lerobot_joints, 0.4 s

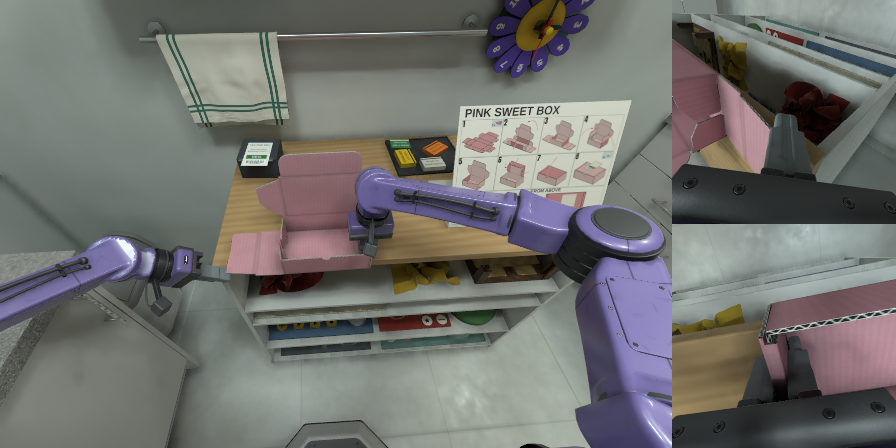R joints 88 32 81 91 -67 -94 87, 532 -100 865, 6 1 -100, -2 100 0, 13. L joints 96 77 60 109 -42 -44 19, 480 240 856, 23 -66 -71, 5 74 -67, 0. Torso joints 727. Base. Camera 123 -3 1440, 65 -4 -76, -5 -100 0
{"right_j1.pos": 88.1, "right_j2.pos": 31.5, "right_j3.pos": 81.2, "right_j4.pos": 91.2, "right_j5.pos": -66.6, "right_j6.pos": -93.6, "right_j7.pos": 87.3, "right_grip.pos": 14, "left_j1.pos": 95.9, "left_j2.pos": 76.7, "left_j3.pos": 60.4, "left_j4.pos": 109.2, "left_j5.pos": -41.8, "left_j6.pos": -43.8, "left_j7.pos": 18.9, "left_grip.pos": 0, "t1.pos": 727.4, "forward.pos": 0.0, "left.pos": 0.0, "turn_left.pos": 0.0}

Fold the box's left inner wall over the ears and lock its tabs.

{"right_j1.pos": 86.9, "right_j2.pos": 30.9, "right_j3.pos": 80.9, "right_j4.pos": 89.8, "right_j5.pos": -67.3, "right_j6.pos": -92.8, "right_j7.pos": 86.3, "right_grip.pos": 10, "left_j1.pos": 101.3, "left_j2.pos": 74.2, "left_j3.pos": 62.6, "left_j4.pos": 111.2, "left_j5.pos": -36.2, "left_j6.pos": -48.1, "left_j7.pos": 25.7, "left_grip.pos": 16, "t1.pos": 726.6, "forward.pos": 0.0, "left.pos": 0.0, "turn_left.pos": 0.0}
